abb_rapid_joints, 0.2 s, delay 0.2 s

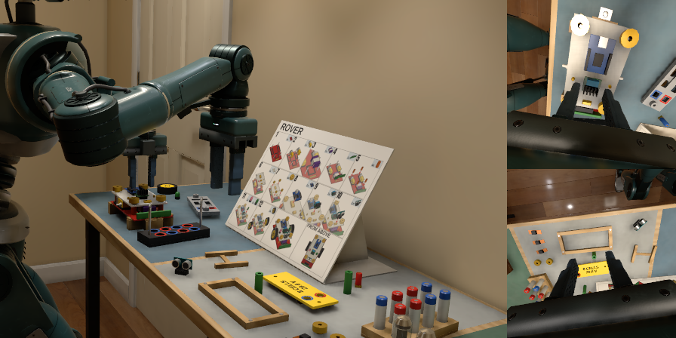R joints 128 102 -112 127 -87 107 20, 281 -424 216, 0 0 -100, -13 99 0, 45. L joints 69 38 -82 128 -106 96 -1, 319 108 99, 0 0 -100, 100 1 0, 37. Torso joints 396. Base. Camera -215 -1394 471, 48 85 -20, 87 -48 5
T_ROB_R: MoveAbsJ [128.1,102.2,-111.9,127.3,-86.7,107.0,19.9], vmax, fine, tool0;
T_ROB_R: g_MoveTo 44.7;
T_ROB_L: MoveAbsJ [69.1,38.3,-82.5,128.2,-106.2,95.7,-1.4], vmax, fine, tool0;
T_ROB_L: g_MoveTo 36.7;
Set_torso [396.4];
Set_base [0.0,0.0,0.0];

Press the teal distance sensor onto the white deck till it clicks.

T_ROB_L: MoveAbsJ [70.3,38.3,-81.2,128.8,-104.2,96.8,-1.0], vmax, fine, tool0;
